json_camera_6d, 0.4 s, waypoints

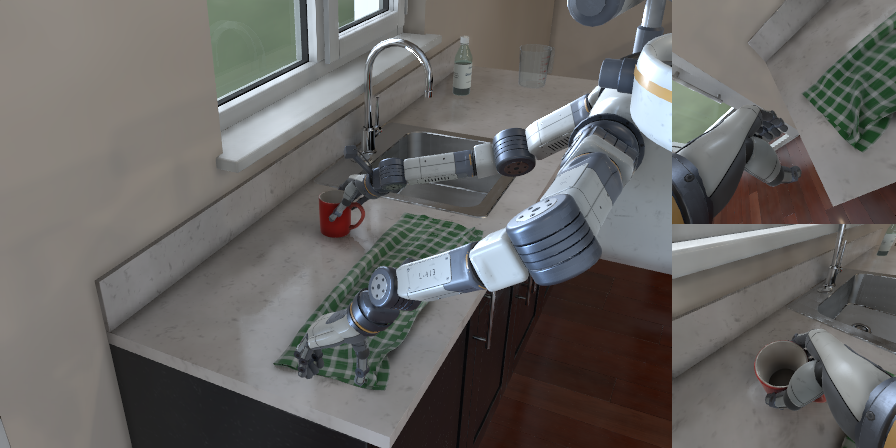R -3 -38 1687, -63 67 41, 6 -48 88, 71, tips 15 5 125, 21 90 126, 3 92 125, -13 88 122, -28 89 109. L 3 234 1109, 2 88 47, 88 21 -43, 60, tips 15 -9 124, 21 -84 126, 4 -84 125, -13 -85 122, -28 -87 110. Camera 1749, -2 -88 -48
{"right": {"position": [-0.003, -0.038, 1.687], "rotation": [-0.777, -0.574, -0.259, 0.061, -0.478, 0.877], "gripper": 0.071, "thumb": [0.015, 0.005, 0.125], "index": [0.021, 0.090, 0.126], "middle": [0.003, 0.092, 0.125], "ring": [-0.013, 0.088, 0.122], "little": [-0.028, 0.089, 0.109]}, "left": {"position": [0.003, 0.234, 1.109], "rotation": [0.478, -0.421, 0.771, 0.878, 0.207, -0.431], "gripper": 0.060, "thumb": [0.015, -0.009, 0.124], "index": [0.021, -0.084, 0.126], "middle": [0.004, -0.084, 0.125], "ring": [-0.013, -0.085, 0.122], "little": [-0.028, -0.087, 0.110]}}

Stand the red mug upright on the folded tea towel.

{"right": {"position": [-0.003, -0.046, 1.682], "rotation": [-0.777, -0.575, -0.258, 0.061, -0.477, 0.877], "gripper": 0.056, "thumb": [0.017, 0.040, 0.119], "index": [0.020, 0.071, 0.125], "middle": [0.004, 0.080, 0.124], "ring": [-0.012, 0.081, 0.122], "little": [-0.028, 0.088, 0.110]}, "left": {"position": [0.003, 0.234, 1.109], "rotation": [0.476, -0.421, 0.772, 0.879, 0.207, -0.430], "gripper": 0.060, "thumb": [0.015, -0.009, 0.124], "index": [0.021, -0.084, 0.126], "middle": [0.004, -0.084, 0.125], "ring": [-0.013, -0.085, 0.122], "little": [-0.028, -0.086, 0.109]}}
